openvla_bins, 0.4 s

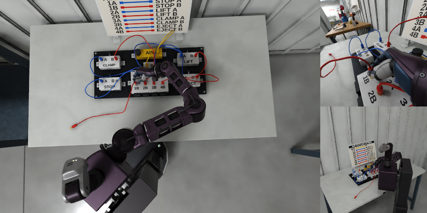R -125 -129 1201, -49 64 59, -74 -66 9, 2, tips 13 29 104, 13 50 105, 6 38 52, -9 36 47, -19 35 43. Base. Camera 2113, -1 -11 -99

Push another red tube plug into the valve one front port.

129 128 131 128 128 128 1 128 128 128 128 128 128 128 128 128 128 128 128 128 128 128 128 128 128
